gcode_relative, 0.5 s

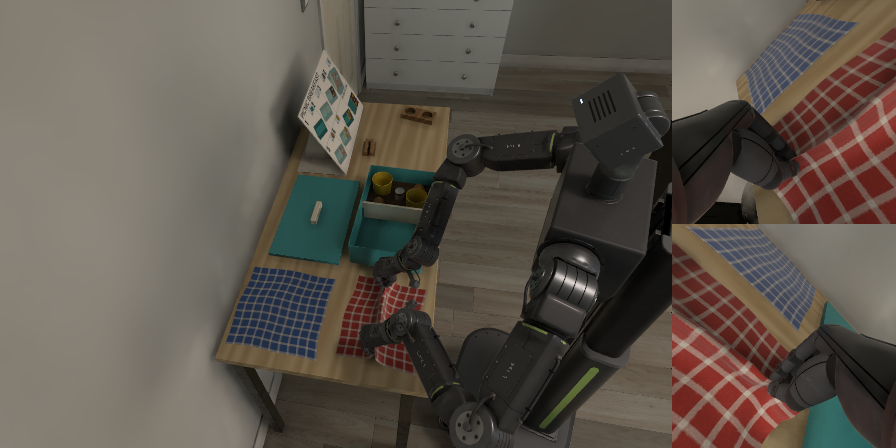R 481 115 44, 2 0 -100, 97 25 2, 0, tips 14 30 103, 18 41 105, 4 37 105, -11 38 102, -23 40 92. L 434 299 44, 2 1 -100, -97 -25 -2, 0, tips 12 -28 103, 15 -39 104, 3 -37 105, -11 -38 103, -23 -40 92. Base. Camera 198 788 1229, 34 -54 -77, -89 -45 -7

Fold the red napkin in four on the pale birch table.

T1 G91 G1 X-20.9 Y-4.4 Z54.5
T2 G91 G1 X-20.5 Y-6.1 Z54.4
